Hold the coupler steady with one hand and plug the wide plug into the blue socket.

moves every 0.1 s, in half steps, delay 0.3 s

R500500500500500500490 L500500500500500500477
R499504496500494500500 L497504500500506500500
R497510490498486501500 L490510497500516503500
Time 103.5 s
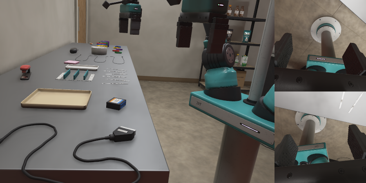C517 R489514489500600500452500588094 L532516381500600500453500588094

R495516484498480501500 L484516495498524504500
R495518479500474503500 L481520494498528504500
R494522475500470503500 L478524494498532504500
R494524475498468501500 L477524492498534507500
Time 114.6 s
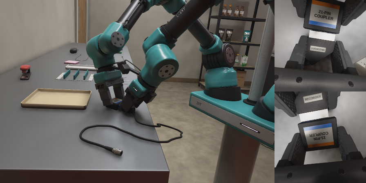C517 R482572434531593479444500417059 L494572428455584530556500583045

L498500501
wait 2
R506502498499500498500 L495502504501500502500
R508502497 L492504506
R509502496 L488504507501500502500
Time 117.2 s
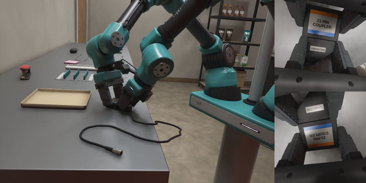C517 R482572434531593479444500417059 L491572430455584530556500583045

hold
hold
hold
hold
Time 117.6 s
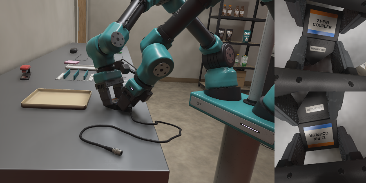C517 R482572434531593479444500417059 L491572430455584530556500583045

hold
R500500500 L500500500
R500500500500500500522 L498500501500500500522
hold
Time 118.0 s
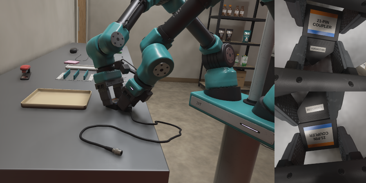C517 R482572434531593479444500417059 L491572430455584530556500583045

hold
hold
hold
hold
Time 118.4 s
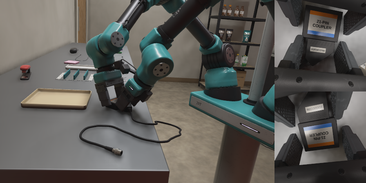C517 R482572434531593479444500417081 L491572430455584530556500583067

R500496500 L500496500
R500478500 L502476499
R498454504 L505454496
R492438513502500503500 L513438488499500498500
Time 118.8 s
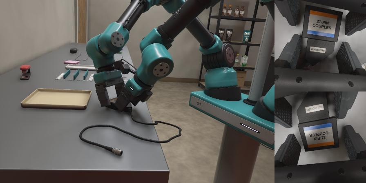C517 R482571434531593479444500417081 L491571430455584530556500583067

R485430523504500505500 L522430479496500495500
R479432538505500506500 L535432469496500491500
R474442549506500508500 L543444464494500489500
R476450545506500508500 L540452463494500492500
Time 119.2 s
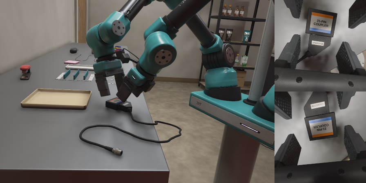C517 R480557438529594480444500417081 L495557427457586529556500583067

R481462534506500508500 L530464470495500494500
R488478521 L517478483
hold
L500500500499500498500
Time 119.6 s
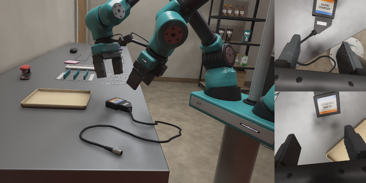C517 R475547447523596484444500417081 L503547420462589526556500583067

hold
hold
hold
hold
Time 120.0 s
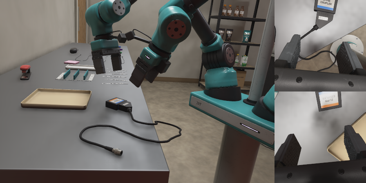C517 R475547448523596485444500417081 L503547420463589525556500583067

hold
hold
hold
hold
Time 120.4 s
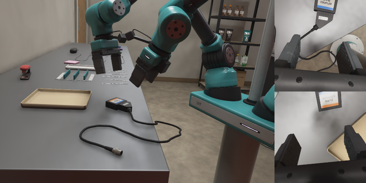C517 R475547447523596485444500417081 L503547420463589525556500583067

hold
hold
hold
hold
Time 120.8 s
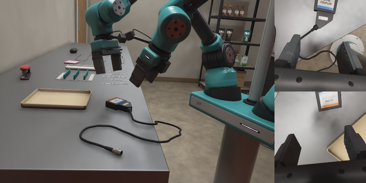C517 R475547447523596485444500417081 L503547420463589525556500583067

done
